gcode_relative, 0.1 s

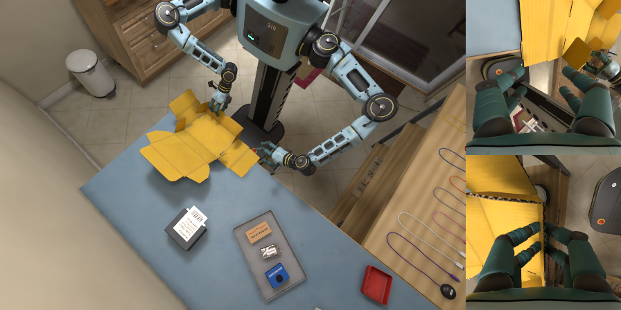R 352 -46 34, 41 -1 -91, -91 2 -41, 0, tips 18 -9 129, 19 3 129, -19 3 129, -19 -9 130. L 372 272 49, 0 -77 -64, 1 -64 77, 55, tips 19 36 131, 19 -36 131, -19 -36 131, -19 36 131. Base. Camera 779 396 963, -31 -23 -93, -66 75 3

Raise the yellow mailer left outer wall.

T2 G91 G1 X-0.3 Y-8.4 Z-4.6 A0.0 B0.0 C0.0 S55.6
